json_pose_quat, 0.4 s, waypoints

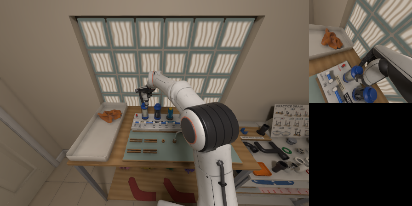R 683 382 199, 1 1 -100, 77 64 2, 18, tips 19 41 177, 21 96 178, 9 63 98, -14 59 88, -31 57 80. Base. Camera 28 175 697, 80 15 -58, 19 -98 0
{"arm": {"position": [0.683, 0.382, 0.199], "rotation": [0.003, 0.425, 0.905, 0.009], "gripper": 0.018, "thumb": [0.019, 0.041, 0.177], "index": [0.021, 0.096, 0.178], "middle": [0.009, 0.063, 0.098], "ring": [-0.014, 0.059, 0.088], "little": [-0.031, 0.057, 0.080]}, "base": [0.000, 0.000, 0.000]}

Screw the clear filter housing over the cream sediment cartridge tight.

{"arm": {"position": [0.683, 0.382, 0.200], "rotation": [0.007, 0.425, 0.905, 0.011], "gripper": 0.020, "thumb": [0.006, 0.041, 0.177], "index": [0.036, 0.096, 0.178], "middle": [0.009, 0.063, 0.099], "little": [-0.030, 0.057, 0.080]}, "base": [0.001, 0.001, 0.000]}
